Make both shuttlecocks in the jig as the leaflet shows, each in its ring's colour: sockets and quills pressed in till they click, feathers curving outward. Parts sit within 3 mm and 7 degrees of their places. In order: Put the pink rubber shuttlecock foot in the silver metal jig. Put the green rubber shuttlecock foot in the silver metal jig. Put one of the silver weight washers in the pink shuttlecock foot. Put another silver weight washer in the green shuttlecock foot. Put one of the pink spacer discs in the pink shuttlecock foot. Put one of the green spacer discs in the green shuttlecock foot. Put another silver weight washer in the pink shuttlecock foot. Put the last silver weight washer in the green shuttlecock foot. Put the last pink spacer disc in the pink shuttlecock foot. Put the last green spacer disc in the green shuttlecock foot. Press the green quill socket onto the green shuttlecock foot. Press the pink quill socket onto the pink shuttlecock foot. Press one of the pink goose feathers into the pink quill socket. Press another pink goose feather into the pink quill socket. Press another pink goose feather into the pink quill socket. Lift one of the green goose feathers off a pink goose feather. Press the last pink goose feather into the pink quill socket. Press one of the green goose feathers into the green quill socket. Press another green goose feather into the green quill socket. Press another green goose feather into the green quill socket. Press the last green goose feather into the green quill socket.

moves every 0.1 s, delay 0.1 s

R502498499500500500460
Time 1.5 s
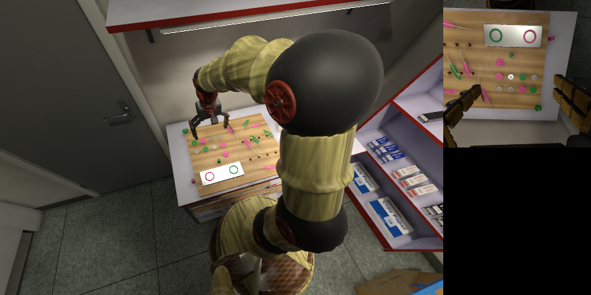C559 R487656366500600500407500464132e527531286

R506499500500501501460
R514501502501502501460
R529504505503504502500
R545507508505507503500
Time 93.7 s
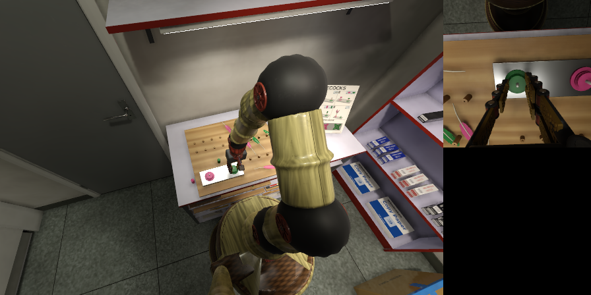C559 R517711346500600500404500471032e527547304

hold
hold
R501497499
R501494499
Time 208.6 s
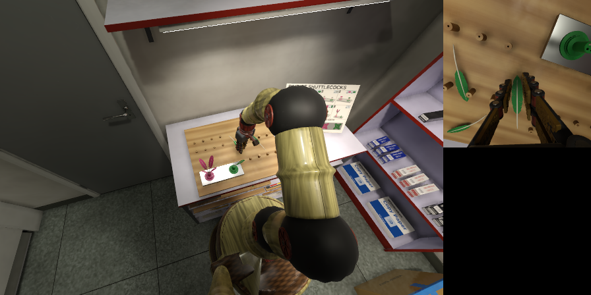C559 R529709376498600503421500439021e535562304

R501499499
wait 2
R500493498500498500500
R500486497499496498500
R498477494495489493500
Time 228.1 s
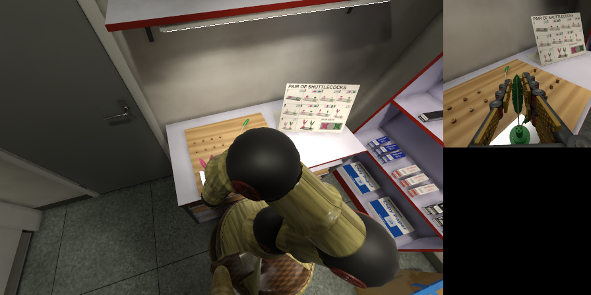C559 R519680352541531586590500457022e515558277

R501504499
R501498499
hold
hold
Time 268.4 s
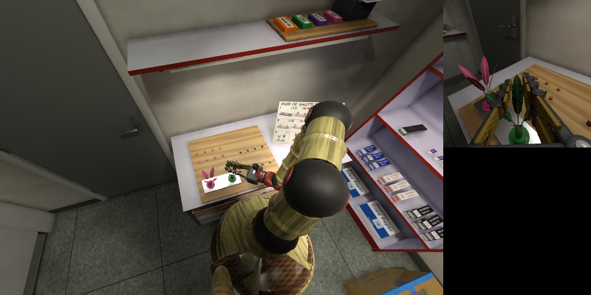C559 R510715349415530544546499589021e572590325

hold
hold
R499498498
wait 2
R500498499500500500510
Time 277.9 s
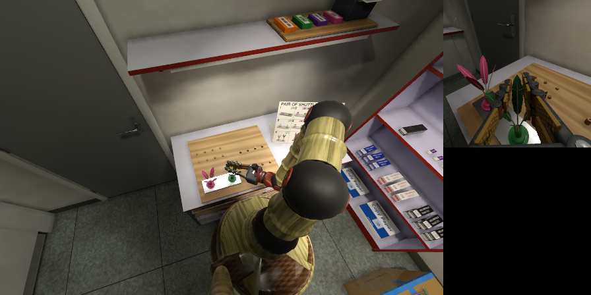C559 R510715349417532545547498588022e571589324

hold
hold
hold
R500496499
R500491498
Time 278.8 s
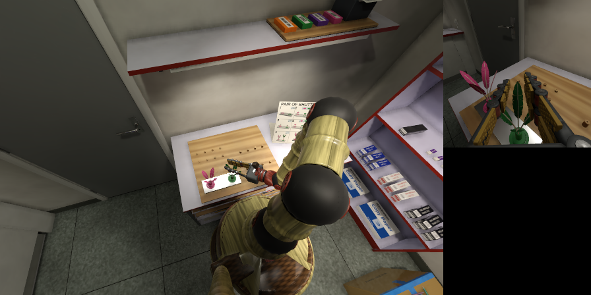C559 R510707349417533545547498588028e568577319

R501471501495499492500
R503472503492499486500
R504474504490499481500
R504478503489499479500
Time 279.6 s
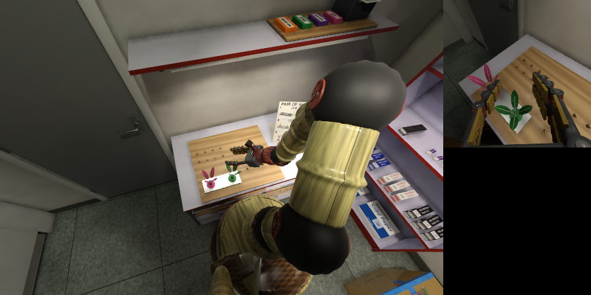C559 R513689352437570533546499589062e548543294

R502499500500500499500
R501499499
hold
hold
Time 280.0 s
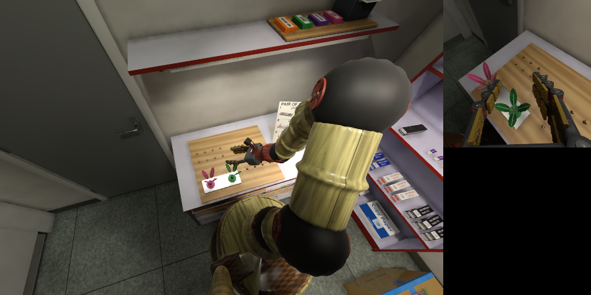C559 R513689352438571533546499589062e547542293

hold
hold
hold
hold
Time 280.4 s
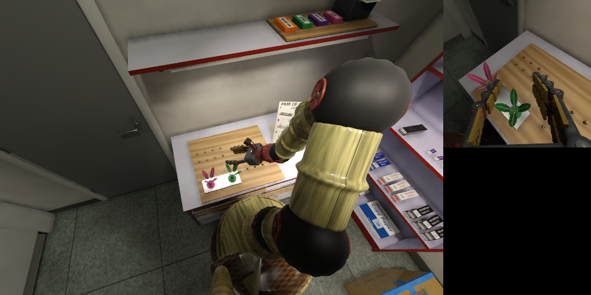C559 R513689352438571533546499589062e547542293

hold
hold
hold
hold
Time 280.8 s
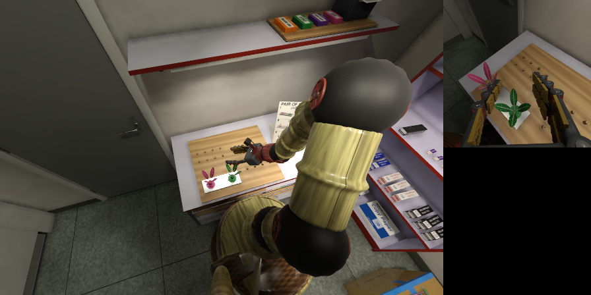C559 R513689352438571533546499589062e547542293

done
